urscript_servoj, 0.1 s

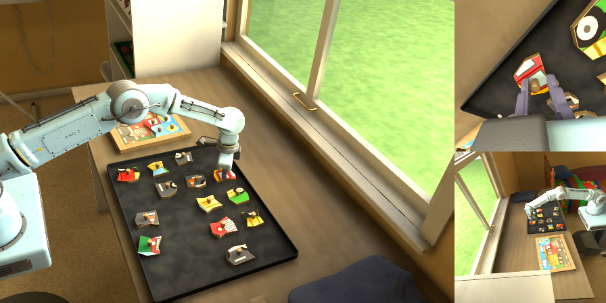R joints -8 67 -11 52 -9 73 9, 750 42 790, 0 0 -100, -52 -86 0, 25. Torso joints 469. Base. Camera 254 -912 1689, 37 70 -61, 91 -41 7
servoj([-0.1317, 1.1748, -0.1862, 0.9018, -0.1534, 1.2692, 0.1546])
rq_move(167)
set_torso([0.469])
set_base([0.000, 0.000, 0.0000])

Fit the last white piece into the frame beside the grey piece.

rq_move(220)
